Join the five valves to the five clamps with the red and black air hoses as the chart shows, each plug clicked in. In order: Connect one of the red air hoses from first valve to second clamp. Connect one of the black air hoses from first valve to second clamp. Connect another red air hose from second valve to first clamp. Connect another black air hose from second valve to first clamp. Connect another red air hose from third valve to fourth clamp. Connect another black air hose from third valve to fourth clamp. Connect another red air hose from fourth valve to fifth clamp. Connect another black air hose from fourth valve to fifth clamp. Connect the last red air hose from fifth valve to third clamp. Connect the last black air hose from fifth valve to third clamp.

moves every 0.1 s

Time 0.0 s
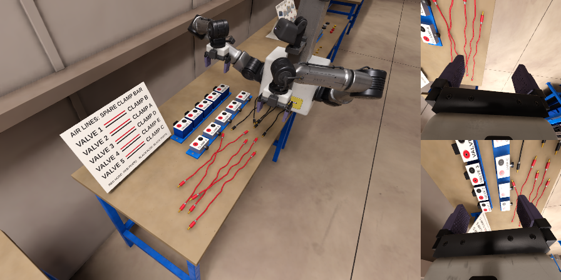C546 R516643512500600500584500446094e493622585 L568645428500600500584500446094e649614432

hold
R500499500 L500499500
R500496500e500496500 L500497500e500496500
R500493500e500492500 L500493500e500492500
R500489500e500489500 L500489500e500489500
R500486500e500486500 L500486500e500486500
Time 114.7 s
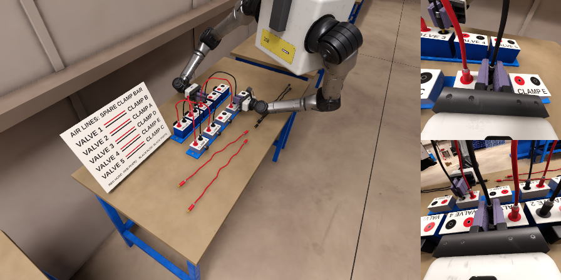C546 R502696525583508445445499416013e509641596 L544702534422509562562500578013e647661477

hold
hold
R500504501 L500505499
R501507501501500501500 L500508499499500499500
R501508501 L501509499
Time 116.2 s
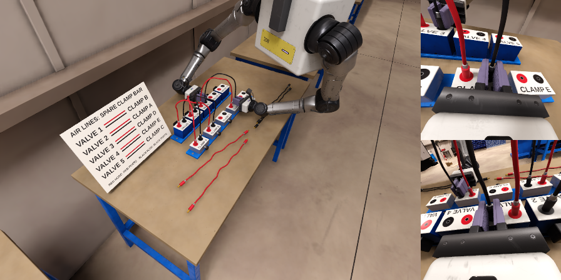C546 R502698525584509446446500416013e509643595 L544705534422509562562500579013e646662476

R500500500500500500500 L500499500
hold
hold
hold
L500500500
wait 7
R500500500500500500514 L500500500500500500514
hold
hold
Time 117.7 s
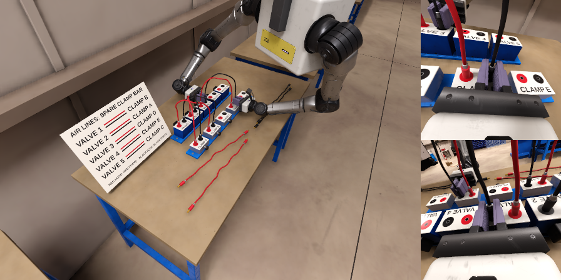C546 R502698525584509446446500416013e509643595 L544705534422509562562500579013e646662476

hold
hold
hold
hold
R496499503 L504499497
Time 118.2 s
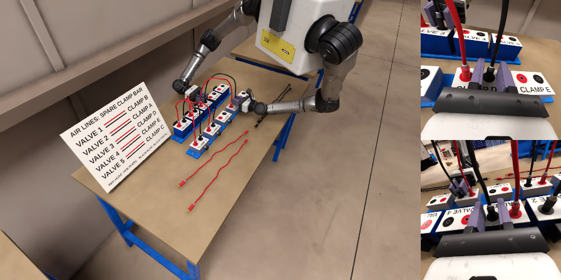C546 R502698525584509446446500416027e509643595 L544704534422509562562500579027e646662476

R490498506 L509497493
R490495509502502501500 L510497490499502501500
R494493510505503503500 L507497489498505502500
R498491513509504505500 L504495487498507503500
R499489515512505507500 L504494484497509504500
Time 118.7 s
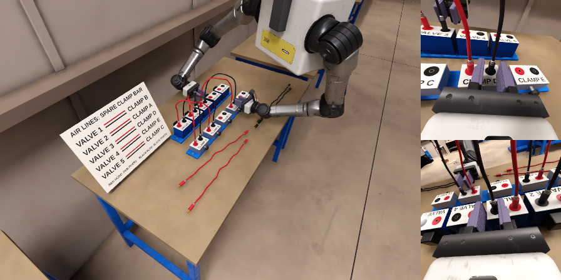C546 R499695530581516444442504418027e509637600 L548702529425508566567503575027e649664467

R503486518514507507500 L505494480496510505500
R508486520516508507500 L505494477495510505500
R513486522516508506500 L504494475495511504500
R518487523516508505500 L503494473494511504500
R524487523516509505500 L500493470493511504500
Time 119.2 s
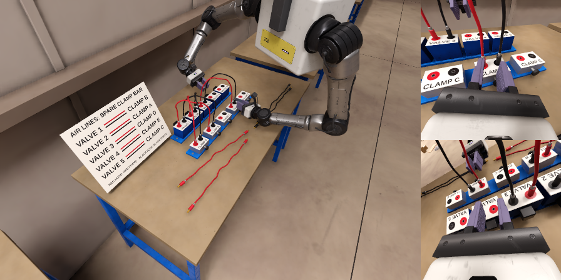C546 R504688541569542442431518430027e511617617 L550699517439510578579516560027e646669443

R530488523516510504500 L499493470492511503500
R536488522515512504500 L495494468491511502500
R539489520514513503500 L492495466490510501500
R543490518513514502500 L487497464488509499500
R544490515512515501500 L484499463487508498500
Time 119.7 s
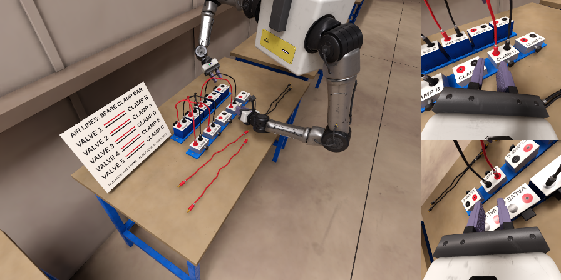C546 R524682552553562442416529454027e514589627 L547696499454524586588526540027e638669420

R544492511510516500500 L481501463486507498500
R543495507508517499500 L478502463484506497500
R543500502507517497500 L476503462484505496500
R543505497506518495500 L474503461484504495500
R535507494504514495500 L479503469487502495500
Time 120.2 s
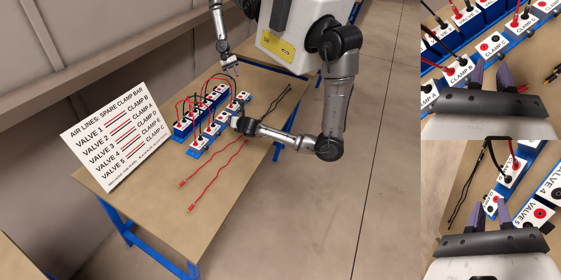C546 R547680554537570438408537487027e515582627 L535697479465550580593529522027e624668406

R522505495503508497500 L487502481492501497500
R513504496501504498500 L493502490495501499500
R510503496501504497500 L494501492496501499500
R509504495500504497500 L495501492497501499500
R510504495500504498500 L494501492497501499500
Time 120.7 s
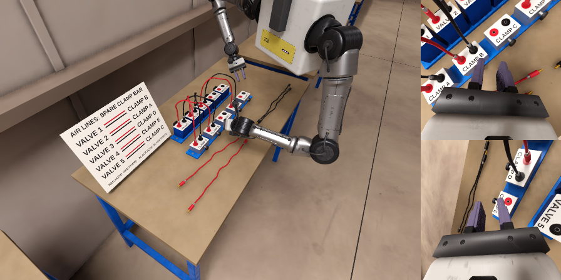C546 R555683552534569436410543499027e517588628 L530698472469559575594528517027e619667403

R510504496501503498500 L494501492496500499500
R511503496501503498500 L494501492496500499500
R510504496501503498500 L494501492496501498500
R518507488502505495500 L489501484494502497500
R531511476502509490500 L482502473490503497500
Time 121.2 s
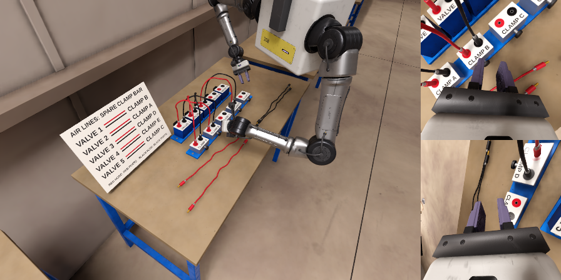C546 R562685549532569435412547506027e519595628 L526699467472566570596526513027e614666400

R538511463501510486500 L478503464487503496500
R539509458501509484500 L478503461486503496500
R531505454502507484500e495557474 L478504461486504496500
R526501451502504483500e487555464 L478503460486505497500
R518497448503500484500e478551455 L478502457486505497500
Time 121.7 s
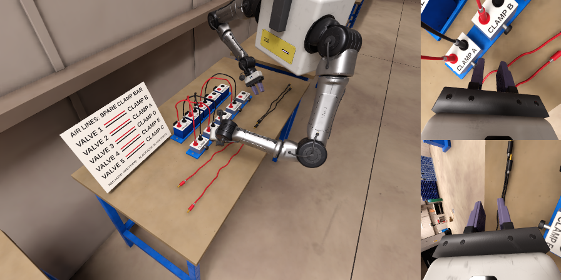C546 R580689526541560431431569520027e519625617 L515701447482583553598521501027e599660392

R510495448505496486500 L479502455486506498500
R499493449506494490500 L479502454486506498500
R488492452508492495500 L479500453487507499500
R478490456510491500500 L481500453488507499500
R470489458512491505500 L483500454488507499500
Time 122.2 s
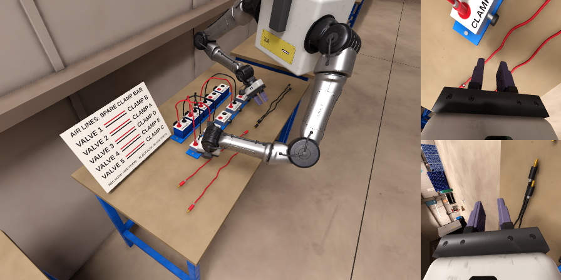C546 R578686500556562445439576522027e498640584 L504701422489594533597517484027e587652384

R465489461513493508500 L484500455489507500500e483482488
R464491464513494511500e463479437 L485500456489507500500e485482489
R467494467513495512500 L486500457490506500500
R470499469514496513500 L488501460490506500500
R474506470515498513500 L489502461491507501500
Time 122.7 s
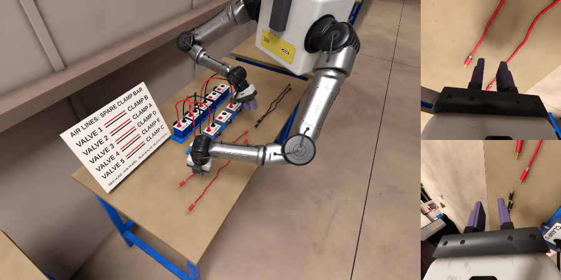C546 R560682481547583468423556532027e480629550 L496701399493598516595512470027e579643379

R479513472515500513500 L490503462491507501500
R484520473514502513500 L492504464491506500500
R487527474514503513500 L493506467491506500500
R492532476514503513500 L494507470492507500500
R496535477514504512500 L497509472492507500500
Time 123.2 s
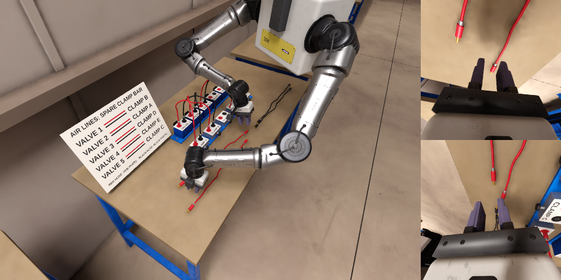C546 R552694467525597492415526545027e482628523 L492704380494600501590506457027e574639378

R499534480512504512500 L498510477493507500500
R500531484510504511500 L499511483494507499500
R501523488507503509500 L500509489495505499500
R501516492505502507500 L500507494497503500500
R501510495503501504500 L500505496498502500500
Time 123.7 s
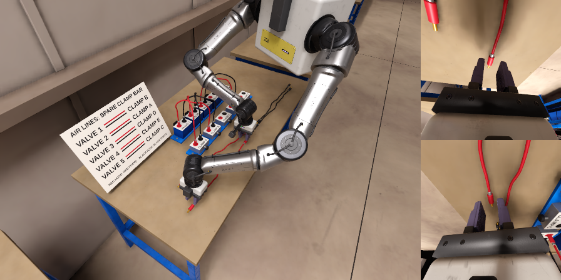C546 R552708459507599508415502553027e492634507 L491709371494600492585501447027e572638379

R501505498501501502500
R500502500
L500500500500501500500
hold
hold
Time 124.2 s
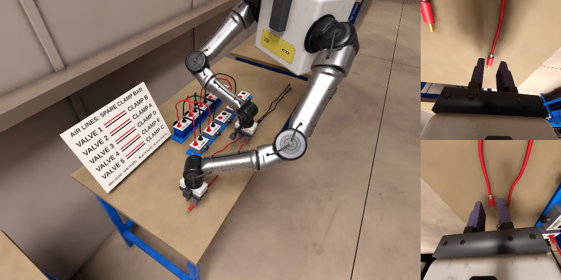C546 R552710458506599509416500554027e493635506 L491710371494599491584500446027e572638379

hold
R503507503500502500500 L499506498500501500500
R505514506500503500500 L498513495500503500500
R505519506 L499519497
R502520502 L499520499
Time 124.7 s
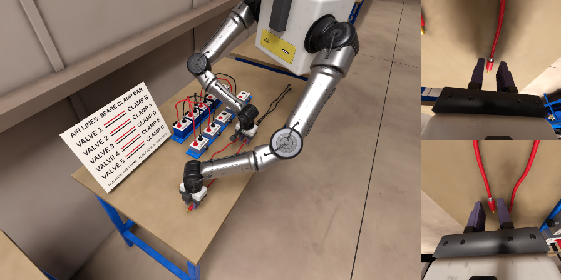C546 R554716460506599509417500556027e495638507 L491716370494599492582500443027e569639382

R500516500 L500517500
R500511500 L500512500
R500507500 L500507500
R500505500 L500504500
L500502500
hold
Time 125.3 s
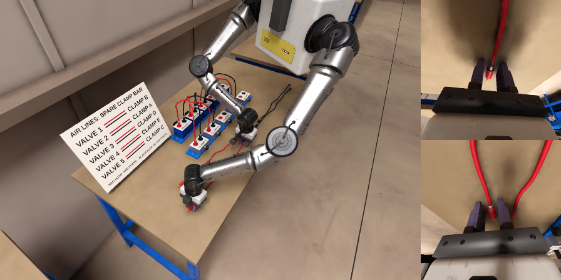C546 R554720460506599508417500556027e497640507 L491720370494599492582500443027e567641385

hold
R500502500500500500473 L500502500500500500474
hold
hold
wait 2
R500502500
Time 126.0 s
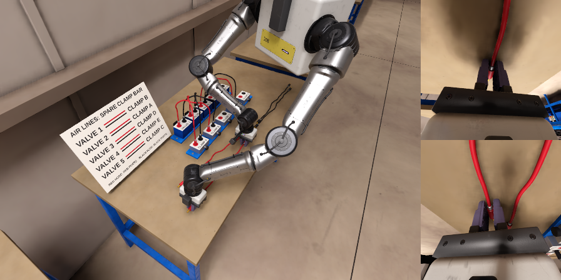C546 R554720460506600508417500556013e498640507 L490720370494600492582500443013e567641385

hold
hold
R500498500 L501498500
R500492500 L501492500
R497485499499499500500 L502485498501498500500
R492482498496496500500 L505481494504495501500e510493484
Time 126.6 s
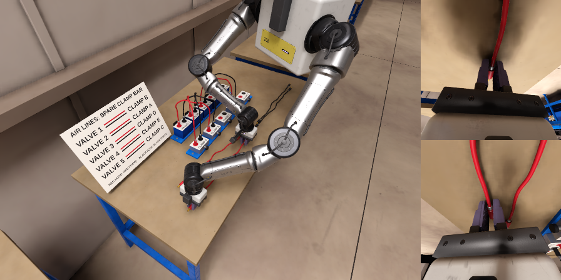C546 R553717460506600508417500555013e496639507 L491717369494600492583500444013e569640383

R487479498492493500500 L510479489507492501500
R484474498489491500500 L514475486509489500500
R481469498488489500500 L518470486511487499500
R478465499487488501500 L523466485512487499500
R477462499486488501500 L527464484513486499500
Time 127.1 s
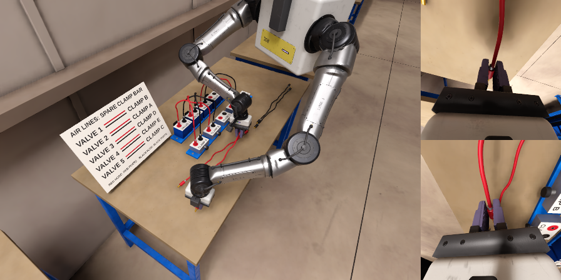C546 R544702459505599489408509539013e484627514 L499702363494600507592508463013e580636372

R477461500485488501500 L529464486513486499500
R477461501485489502500 L529463490512487499500
R476460501484490503500 L529463493512488499500e534486481
R476459501484490503500 L527462497513488500500e533486483
R475458501483491504500 L525462502513488500500e532487486
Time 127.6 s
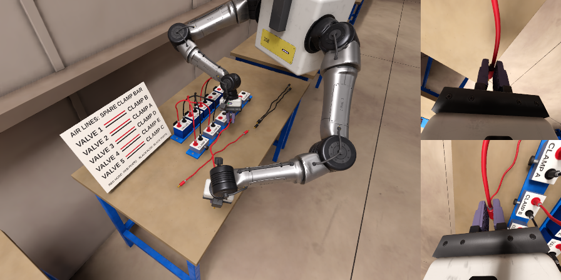C546 R532680459506593463402513516013e472611529 L514682358490596528598513489013e598629362

R473459502483493504500 L521463509513489501500
R471460503482495504500 L517462515514490502500
R469461503482496505500 L513463521515490502500
R468462504482497505500e499485551 L509465526515491503500
R466463505482498505500 L506468531515492503500
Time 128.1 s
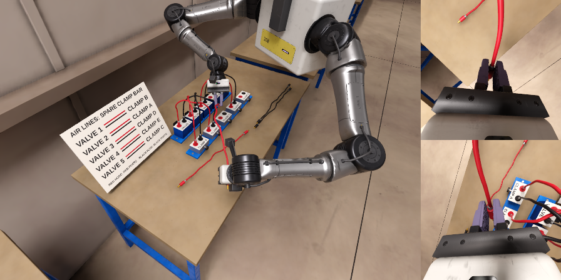C546 R516659461504576435400507503013e468598553 L523662366480586548598517511013e613625358

R465465508482500506500 L504470536515492503500
R463466511482501507500 L503473541516491503500
R463468515482502507500 L502477545516492502500
R462470520482502506500 L503482549517492501500
R461473525483503506500 L503488553517492501500
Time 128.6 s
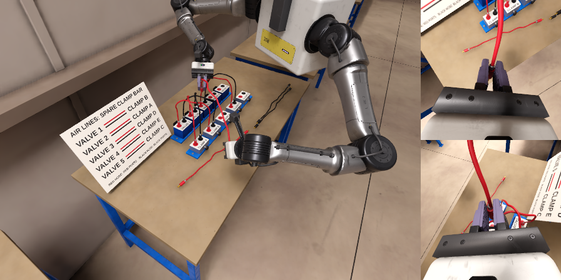C546 R497641467495551414400497504013e474594582 L525649389468569565594515531013e621626359

R463479529485504506500 L504495555517491501500
R467486533487504506500 L505502556516492500500
R471493535490503506500 L506507555514492500500
R476500535494502505500 L507511553513493501500
R480507534497501504500 L508514552513493503500
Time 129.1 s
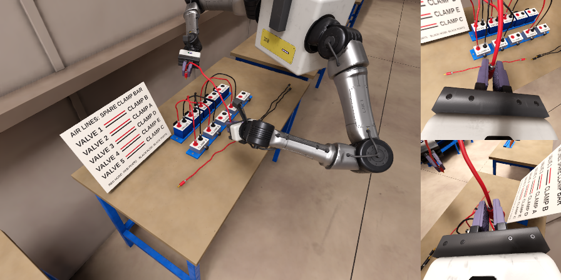C546 R480634485486531406401487510013e490596606 L527650418457549576588505547013e627636366

R485513532500500503500 L509517552512493504500
R489519528502499502500 L511518551511492504500
R492523524502498502500 L512519549510492505500
R496527521503496501500 L513520547508492506500
R499531518503495501500 L514521547507492507500
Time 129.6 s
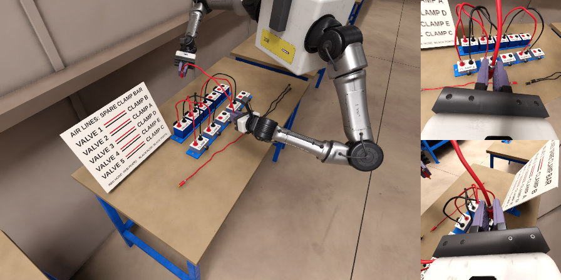C546 R475644499488533406402483506013e500598615 L533660444443529576580502560013e636650381

R502533517503494500500 L514521548507491507500
R507536519503493499500 L515522547506490506500
R510535522502492498500 L515521547506490505500
R513535525502491498500 L515519548505490505500
R516533529501489497500 L515517548505490503500
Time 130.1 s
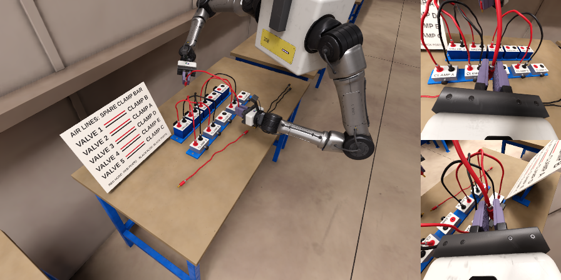C546 R479663510502537407402484492013e505603618 L541671470427514567568503573013e649660406

R518530533499488497500 L515516549505491502500
R520526535498488497500e505498504 L514515550504491501500
R522522534497487496500 L512515550504492499500
R522518532496487495500 L511514551503494498500
R523516528496487495500 L510514552502496498500
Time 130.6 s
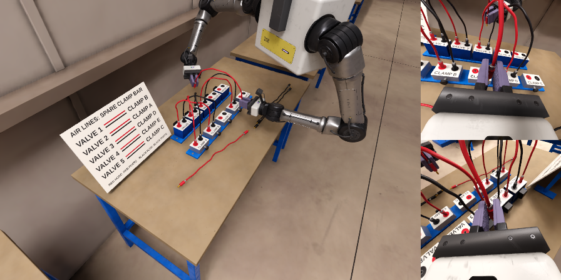C546 R489676528525532409405490470013e508603620 L547679497418509556556497583013e657663433

R524514524495486495500 L510514552502498498500
R524513519495485494500 L509514553502499498500
R524512514495485493500 L507513552501501498500
R523512510496484493500 L507514553500503499500
R522512507496484494500 L507515552499504500500
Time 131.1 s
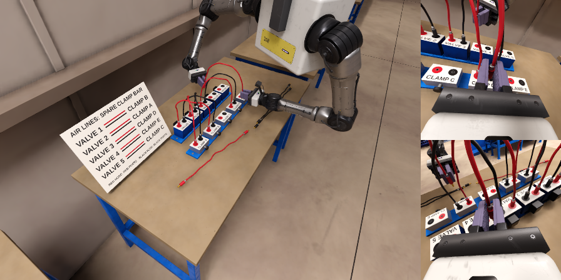C546 R502683538552520417415497447013e508610618 L552686525417510555555493583013e653666449

R519511502497483494500 L506515550498504500500
R515509499498483495500 L505514545497505500500
R510508497498485496500 L504513538497505501500
R507507495498488498500 L502512528497505502500
R504504495499491499500 L500510520498504502500
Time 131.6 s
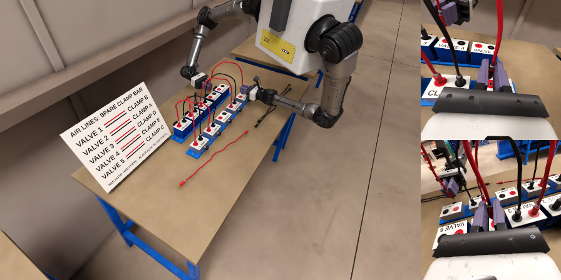C546 R509687538574511433433500426013e505619611 L554693547422511561561498579013e641669457

R502504497500494499500 L500508512
R500506499 L500508505499501500500
R501507499500499500500 L500507501
R501505500 L500504500
hold
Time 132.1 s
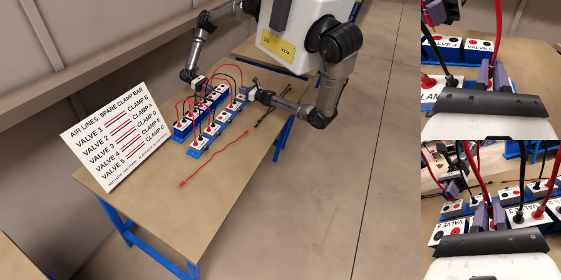C546 R510690537578510438437500422013e504622608 L554697550423511563563500578013e636670457

L500500500
hold
R500500499
hold
hold
hold
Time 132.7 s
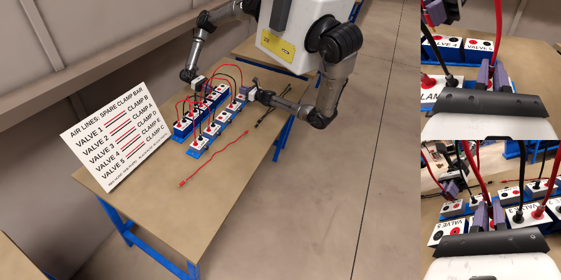C546 R510690537578511438437500422013e504622608 L554697550423511563563500578013e636670457

R500505500499500499500 L500506501501500501500
R499510500 L500511500502500502500
R499509500499500499500 L499510499
R500506500e497503496 L499506499
R501504501 L500503501
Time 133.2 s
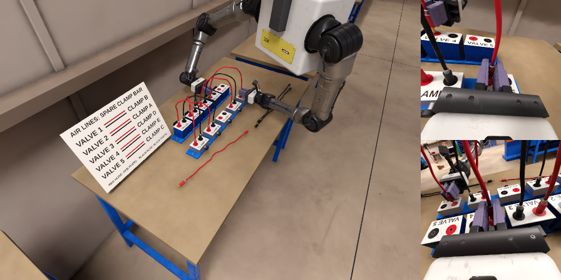C546 R510694537578509438437500422013e504625606 L554701550423508563563500578013e630672454

R500502500 L500502501
R500502500 L500502500
R500503500 L500502500
R500504500 L501504500
R500505500 L501505500
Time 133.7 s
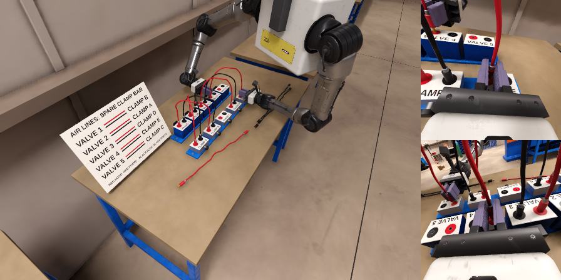C546 R510694537578508438438500422013e503626605 L554702550422508563563500578013e629673454

hold
hold
hold
L500502500
R500501500 L500503500
R500503500 L500505500499500499500
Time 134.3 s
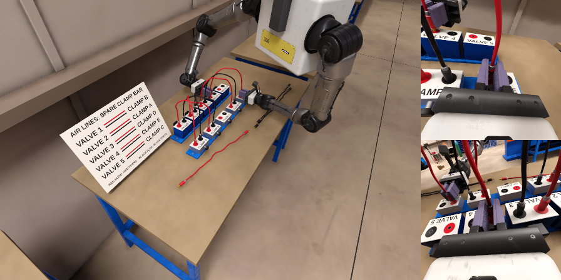C546 R510696537578508438437500422013e503627605 L554702550422508563563500578013e629673454

R500505500 L501507500
R500507500501500501500 L501508499
R500509500 L501509499500501499500
R501509501 L502510499499501498500
R501508501 L502511499
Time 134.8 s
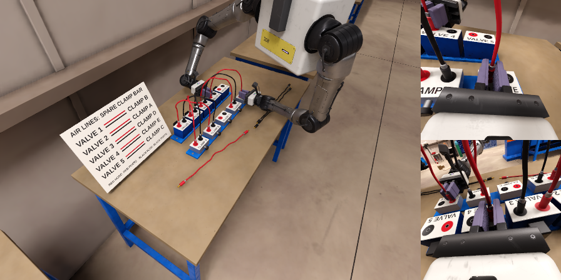C546 R510698537578508438438500422013e504628604 L554704550423508563563500578013e627673453

R501507501 L502510499
R501507501502500502500
hold
hold
R500503500501501501500 L501504500499500499500
R500500500 L500500500500500500500
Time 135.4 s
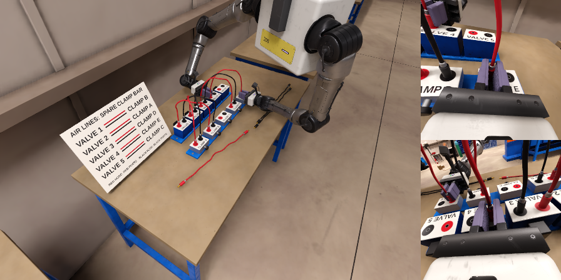C546 R510698537578508438437500422013e504628604 L554705550423508563563500578013e627673454

R500500500500500500500
R500499500500500500500
hold
hold
R500500500
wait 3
R500500500500500500514 L500500500500500500514
hold
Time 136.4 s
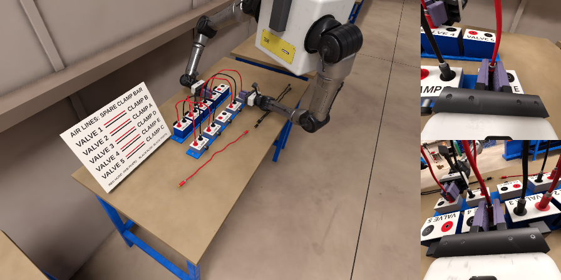C546 R510698537578509438437500422013e504628604 L554705550423509563563500578013e627673454

hold
hold
hold
L500500500
hold
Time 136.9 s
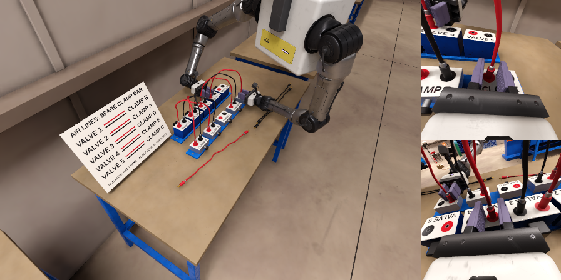C546 R510698537578509438437500422027e504628604 L554705550423508563563500578027e627673454

R495499504 L504499497
R490497508 L510498492
R491495512502501501500 L510498491498502500500
R496493514506503503500 L506498494495505501500
R502491519510505505500 L503498496493508502500
